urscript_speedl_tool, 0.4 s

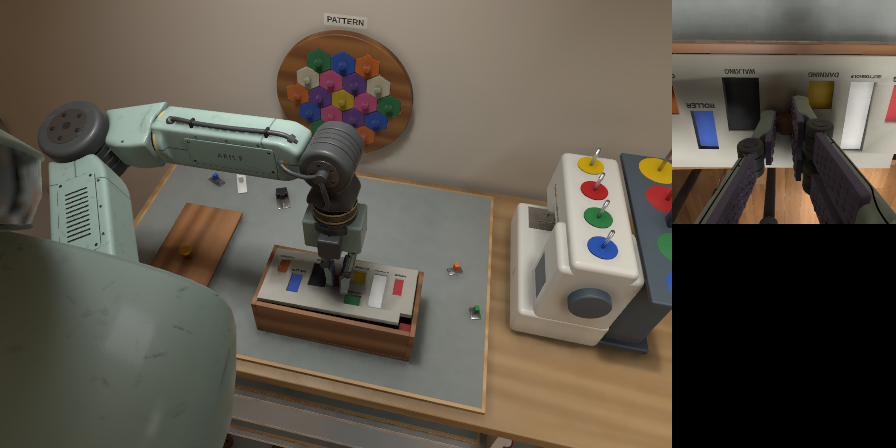R 1 664 463, 3 100 -4, 97 -4 -22, 12. Base. Camera 788, 0 76 65, 100 0 0

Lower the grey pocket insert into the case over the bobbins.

speedl(in_tool([-0.004, 0.004, 0.012, 0.06, 0.07, 0.00]), a=5)
rq_move(255)
set_base([0.000, 0.000, 0.000])
